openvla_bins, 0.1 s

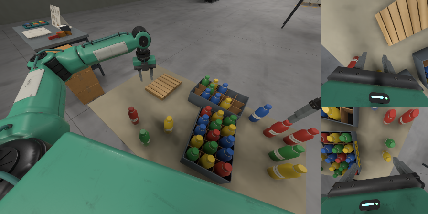R 482 53 330, 0 62 78, 95 24 -19, 110. L -81 -167 622, 1 62 79, 99 -14 10, 48. Base. Head 18 51. Camera 590, 0 -62 -78

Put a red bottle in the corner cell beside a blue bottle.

128 128 128 128 128 128 255 120 141 118 128 128 128 111 128 128 128 128 128
